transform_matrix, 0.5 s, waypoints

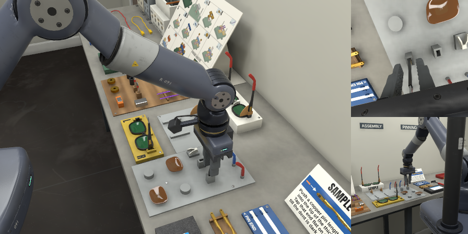R 609 78 55, 0 0 -100, -24 97 0, 26. Base. Camera 482 -470 657, 6 78 -62, 99 -11 -3
matrix: -0.970 -0.243 0.000 0.609 -0.243 0.970 0.000 0.078 0.000 0.000 -1.000 0.055; gripper: 0.026
base: 0.000 0.000 0.000

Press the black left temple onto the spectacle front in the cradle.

matrix: -0.971 -0.238 0.004 0.611 -0.238 0.971 0.000 0.078 -0.004 -0.001 -1.000 0.055; gripper: 0.002
